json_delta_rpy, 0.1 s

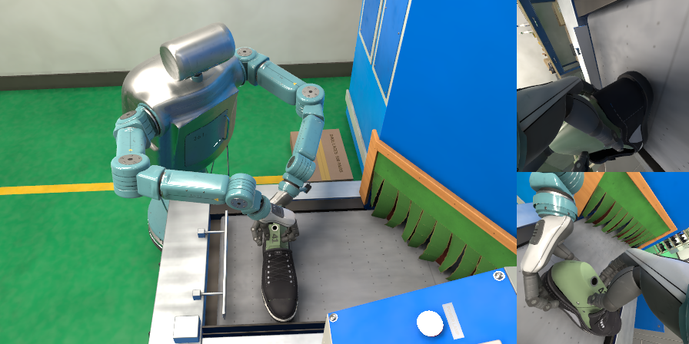R 685 -184 156, -2 -8 -100, 69 72 -7, 27, tips 16 19 125, 19 61 124, 5 61 122. L 651 -158 83, 66 -55 -51, 72 65 24, 86, tips 12 5 125, 21 -98 126, 4 -93 126. Camera 1135 -699 1135, -49 49 -73, 73 69 -3

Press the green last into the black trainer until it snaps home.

{"right": {"position": {"x": -0.8, "y": -0.2, "z": 0.0}, "rotation": {"roll": 0.4, "pitch": -0.6, "yaw": -0.1}, "grip": 0.12}, "left": {"grip": 1.00, "thumb": {"thumb_x": 1.3, "thumb_y": 2.7, "thumb_z": -0.4}, "middle": {"middle_x": 0.0, "middle_y": 1.4, "middle_z": 0.3}}}
